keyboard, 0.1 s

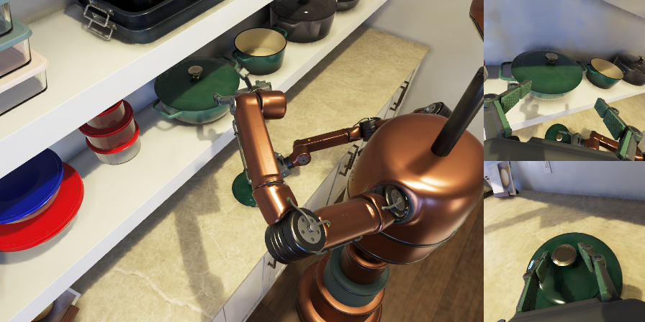R 41 1385 995, -83 53 -17, -20 0 98, 68. L -33 722 891, -35 46 81, 92 0 40, 138. Camera 2357, -2 78 63, 100 2 0

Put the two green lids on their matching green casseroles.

R> x37
